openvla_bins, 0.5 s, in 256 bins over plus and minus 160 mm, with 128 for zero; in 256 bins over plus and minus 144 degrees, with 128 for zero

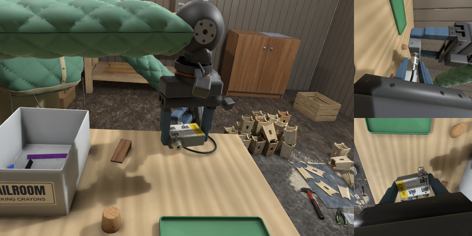R 16 37 528, -9 91 41, -94 6 -34, 75. L 0 12 580, -39 53 -75, -15 -84 -51, 27. Camera 372, 10 -89 -44

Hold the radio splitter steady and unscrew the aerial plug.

127 128 127 128 128 128 144 127 129 127 145 150 87 59
